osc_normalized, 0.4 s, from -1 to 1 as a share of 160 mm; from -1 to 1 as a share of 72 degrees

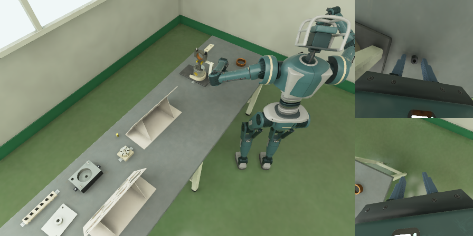R 636 -350 328, 37 1 -93, 0 -100 -1, 44. L 362 424 18, 1 0 -100, -41 -91 -1, 40. Base. Camera -1045 747 1409, 59 2 -81, 2 -100 -1

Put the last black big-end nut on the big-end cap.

[0.000, 0.000, 0.000, 0.000, 0.000, 0.000, 0.20, 0.000, -0.009, -0.027, 0.000, 0.000, -0.007, 0.78, 0.000, 0.000, 0.000]
